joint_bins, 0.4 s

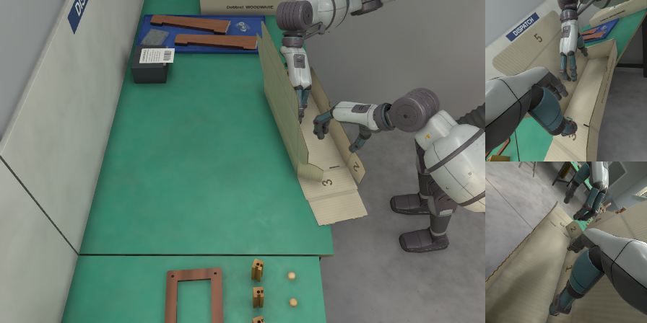R joints 77 25 -50 96 75 -77 -52, 709 49 887, 20 5 -98, -20 98 1, 119, tips 21 -21 148, 30 132 153, 6 138 150. L joints 45 61 -23 133 52 -64 19, 593 231 930, 14 -4 -99, -84 53 -14, 69, tips 22 -14 153, 30 -102 155, 6 -103 154. Torso joints 442. Base. Camera 850 945 1790, 0 -59 -80, -100 0 0

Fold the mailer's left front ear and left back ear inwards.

120 127 121 120 123 140 119 255 127 118 120 128 142 119 128 139 119 126 128 129 130 123 126 134 148 128 128 128 128 128 128 128 128 128 128 128 128 128
